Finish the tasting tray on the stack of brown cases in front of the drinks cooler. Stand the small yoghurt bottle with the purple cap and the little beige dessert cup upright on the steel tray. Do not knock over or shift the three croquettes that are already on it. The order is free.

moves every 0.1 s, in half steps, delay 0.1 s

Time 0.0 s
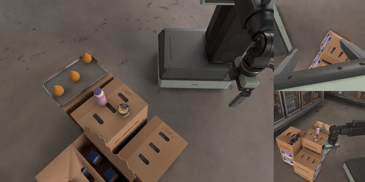C560 R589663346501600500499500400110e589596372

hold
R495500496498502499500
R491500489496506499500
R479500479490512497500
R464498469483520496500
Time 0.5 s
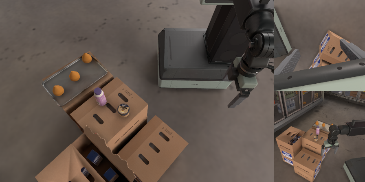C560 R587663345501600498496498400110e588596371

R443494456477530493500
R428490446472538492500
R408484442469544490500
R394478443465550488500
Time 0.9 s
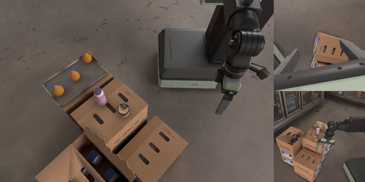C560 R574662335504598480472482406110e577596373

R381472448464554487500
R373468457464554487500
R367466468466552487500
R365464479469552487494
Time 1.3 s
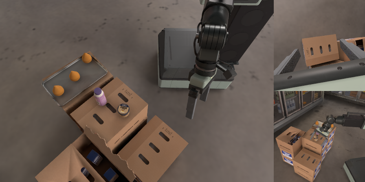C560 R549656324501590456436467430110e557596378

R363464491469552487500
R362464501472550487486
R363464512472548487500
R364466520473548485494
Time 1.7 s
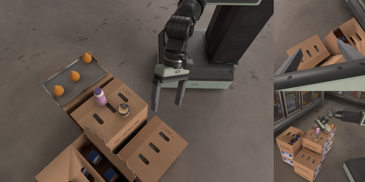C560 R520649323491579440413465466096e538596385

R366466530475548486500
R368470537476546488500
R372470548478544486500
R374472555478542486500
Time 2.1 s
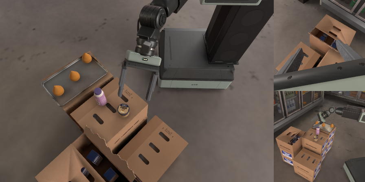C560 R491643329478570432404472503090e522596395

R376476562479542485500
R380478569479542485500
R390482569482538487500
R404486568484534488500
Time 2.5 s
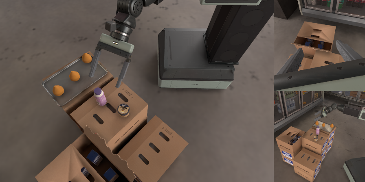C560 R465638343465562430407487535090e507596407

R421490561488528490500
R439492550491522492500
R457496537494516495500
R475498523495510496500
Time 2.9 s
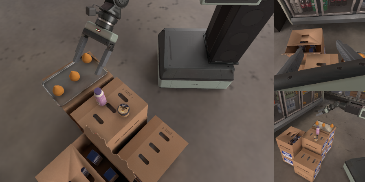C560 R449636355457560432415498553090e497596417

R485498514498506499500
hold
R500500500500502500500
hold
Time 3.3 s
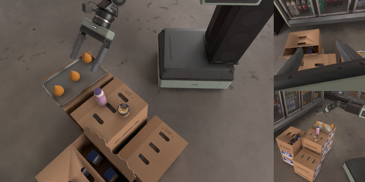C560 R447636357455559433417500556090e495596419

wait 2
R500502500
R500510500e499512502
R500524500e499526502
R500538500e500538500
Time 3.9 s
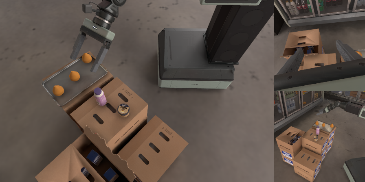C560 R447637357455560433417500556090e495597419

R500546500e498542499
R500554500e497546497
R500556500e495544496
R500554500e497544497
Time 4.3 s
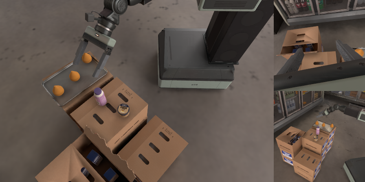C560 R447646357455560434417500556090e495606419

R500550500e498544499
R500550500e498544499
R500550500e498544499
R500552500e498544499
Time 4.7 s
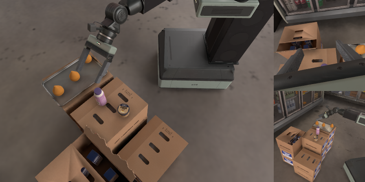C560 R447656357455561434417500556090e495616419

R500550500e500544500
R500550500e500544500
R500550500e500544500
R500550500e500544500
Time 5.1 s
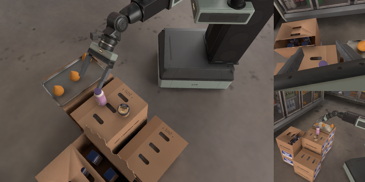C560 R447666357455561434417500556090e495626419

R500548500e500544500
R500548500e500544500
R500544500e502544501
R500534500e503542505
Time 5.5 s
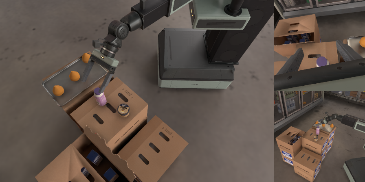C560 R447676357455560434417500556090e495636419

R500522500e502526504
hold
hold
hold
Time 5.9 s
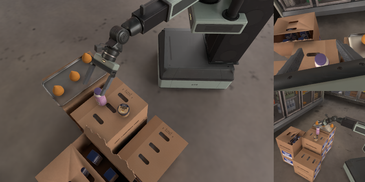C560 R447682357455559433417500556090e495642419

R500504500
R502516501e502516501
R500532500e502532501
R500546500e498542499
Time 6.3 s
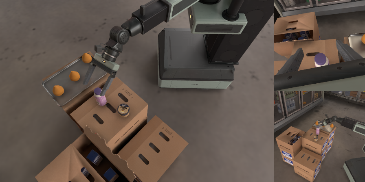C560 R447683357455559433417500556090e495643419

R500556500e495546496
R500556500e495546496
R500552500e497544497
R500552500e498544499
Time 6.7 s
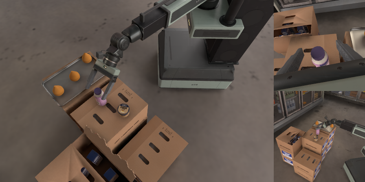C560 R447693357455561434417500556090e495653419

R500550500e498544499
R500550500e500544500
R500544500e502544501
R500532500e503540505
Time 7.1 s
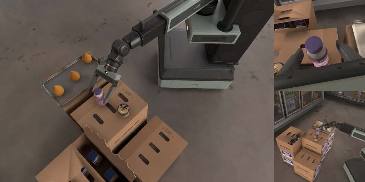C560 R447703357455561434417500556090e495663419

Re502520504
R500502500
hold
hold
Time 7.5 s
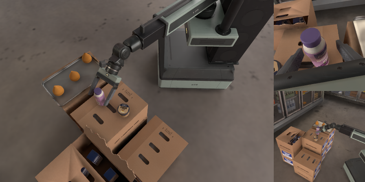C560 R447707357455559433417500556090e495668419

hold
R504500498500500500476
R507500495500500500460
R505500497500500500460
R501500498500500500460
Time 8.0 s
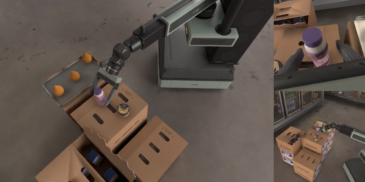C560 R447707356455560434417500556090e496667419

R500500500500500500460
R500500500500500500483
hold
hold
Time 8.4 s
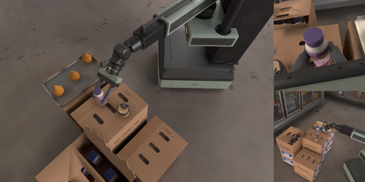C560 R448707356455560434417500556050e496667418

hold
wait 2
R500498500499500502494
R497494500497500503500
R496488502495500503500
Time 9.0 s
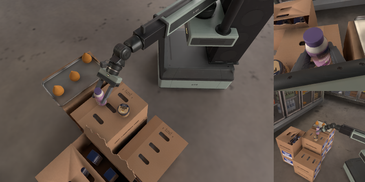C560 R448707356455559433417500556046e496667418

R489478504489500506500
R484468507487502510500
R479466509487502510500
R479472509488502508500
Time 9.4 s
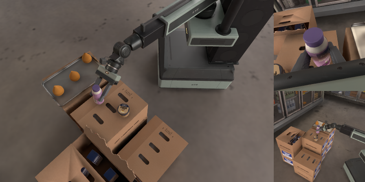C560 R445702357451552430418500557046e496667421

R486484507
hold
R500498500
hold
R500498500
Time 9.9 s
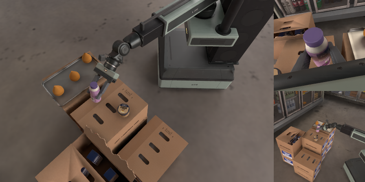C560 R442700358450548428418500557046e495667423

R495496503499500502500
R485494508497500503500
R470492514496500502500
R456492520496502502500
R439494532
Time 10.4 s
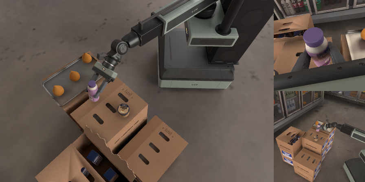C560 R439699360449546427418500557046e492667425

R425498538499504502500
R418500540
R419500539502504501500
R426506537503504500500
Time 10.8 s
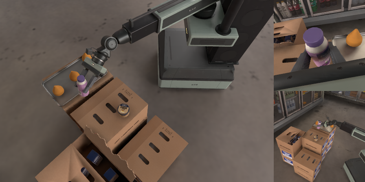C560 R424698367448545428419500559046e480667430

R436512532505504497500
R451520521508504494500
R464526511509504492500
R479528503511502491500
